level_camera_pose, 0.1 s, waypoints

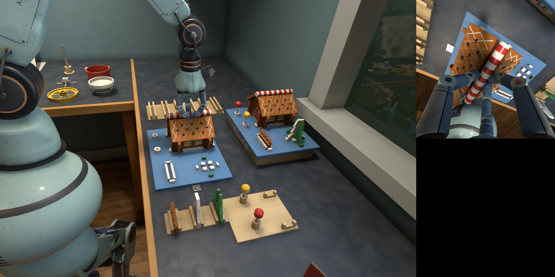R -37 404 695, 1 100 1, 26 0 -96, 15, tips 0 -21 147, 10 9 144, -9 9 144. Base. Camera 532, 3 58 81, 100 -5 0
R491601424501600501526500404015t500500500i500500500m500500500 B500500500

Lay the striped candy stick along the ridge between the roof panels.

R491601424500600501527501404021t500496500i503502500m497502500
